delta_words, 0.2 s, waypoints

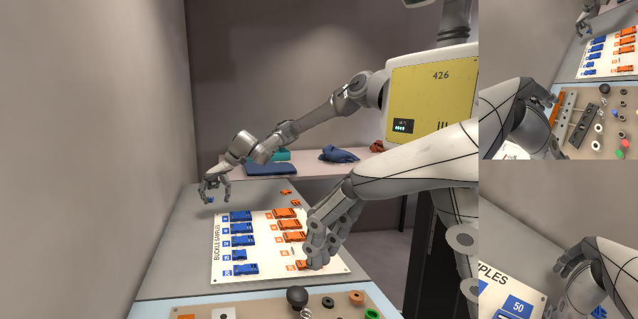R -99 351 850, -2 100 -1, -100 -2 1, 56, tips 13 14 134, 26 87 136, 7 86 136, -11 43 71. L 134 158 195, 0 100 0, 74 0 -67, 104, tips 9 10 133, 25 -112 135, 6 -113 135, -11 -113 131. Base. Camera 1224, -1 23 97, 100 4 0

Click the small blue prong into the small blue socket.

R left 20 down 4 away 63 cw 1 tipright 1 open 1t500500500i500500500m500500500r500500500 L right 0 tipaway 0 B500500500
